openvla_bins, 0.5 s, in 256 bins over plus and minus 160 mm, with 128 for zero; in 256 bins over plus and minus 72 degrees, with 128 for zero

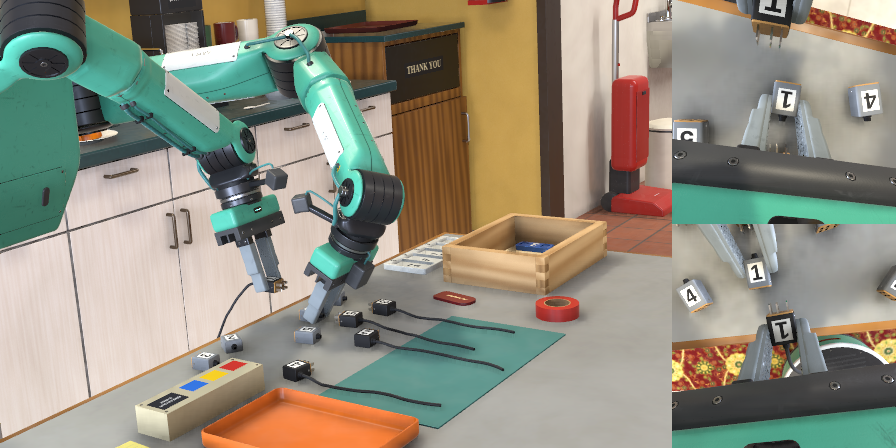R -103 85 1612, 30 95 7, -54 23 -81, 24. L -26 128 1599, -36 80 48, 55 -23 80, 24. Camera 521, -7 -97 -24

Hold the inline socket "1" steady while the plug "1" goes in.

140 151 143 128 128 128 0 128 128 128 128 128 128 1
